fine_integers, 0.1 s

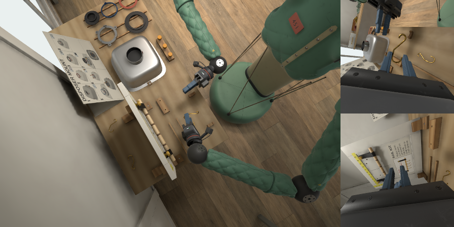R 564 -103 173, 99 12 -5, -5 7 -100, 17. L 625 22 172, -30 -77 -56, -12 62 -78, 28. Base. Camera 769 112 1261, -7 -14 -99, -86 51 -1
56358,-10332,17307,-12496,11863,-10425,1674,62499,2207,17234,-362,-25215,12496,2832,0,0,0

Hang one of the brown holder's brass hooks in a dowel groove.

56360,-10348,17302,-12499,11862,-10423,1674,63069,780,17223,822,-26363,10672,5,1,-1,3
